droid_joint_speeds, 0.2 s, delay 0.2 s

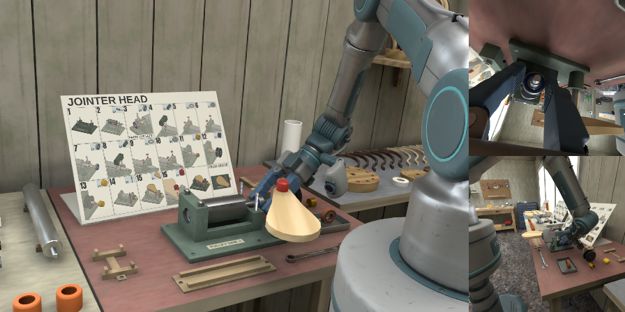R joints 28 62 89 44 64 -153, 554 -100 852, -2 72 -70, -100 -4 -1, 38. Torso joints 257. Base. Camera -233 518 1283, 80 -52 -30, -53 -85 8

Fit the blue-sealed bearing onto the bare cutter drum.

[-0.01, 0.00, 0.00, -0.02, 0.00, 0.05, 0.44, 0.000, 0.000, 0.000, 0.00]
